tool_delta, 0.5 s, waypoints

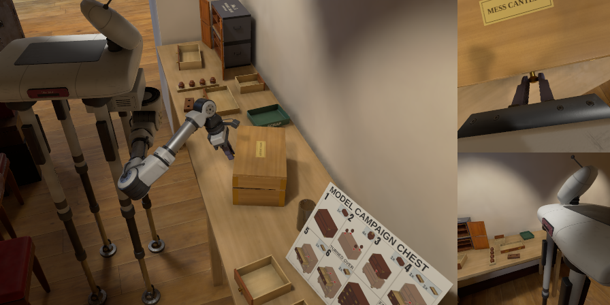R -20 992 1247, 39 92 -5, -8 -2 -100, 20. Base. Camera 1115, -2 62 79, 100 3 0

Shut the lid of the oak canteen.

R498499504501500500481 B500500500
